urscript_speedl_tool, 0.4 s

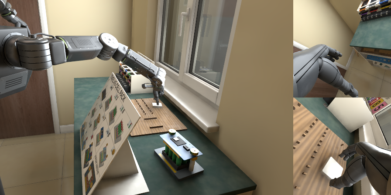R 88 457 1082, 17 98 1, -4 0 100, 58, tips 12 4 105, 20 74 105, 6 74 105, -8 34 56, -18 33 50. L -676 152 1160, 0 100 0, -28 0 -96, 81, tips 13 10 103, 18 -89 104, 3 -90 105, -11 -90 102, -24 -88 86. Base. Camera 500, 2 38 93, 100 -6 0

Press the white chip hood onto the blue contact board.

speedl(in_tool([0.007, -0.003, 0.042, 0.00, 0.00, -0.02]), a=5) # right
rq_move(73) # right
set_thumb([0.000, 0.000, 0.000]) # right
set_index([0.000, 0.000, 0.000]) # right
set_middle([0.000, 0.000, 0.000]) # right
set_ring([0.000, 0.000, 0.000]) # right
set_little([0.000, 0.000, 0.000]) # right
speedl(in_tool([-0.001, 0.000, 0.000, 0.00, 0.00, 0.00]), a=5) # left
rq_move(0) # left
set_thumb([0.000, 0.000, 0.000]) # left
set_index([0.000, 0.000, 0.000]) # left
set_middle([0.000, 0.000, 0.000]) # left
set_ring([0.000, 0.000, 0.000]) # left
set_little([0.000, 0.000, 0.000]) # left
set_base([0.000, 0.000, 0.000])
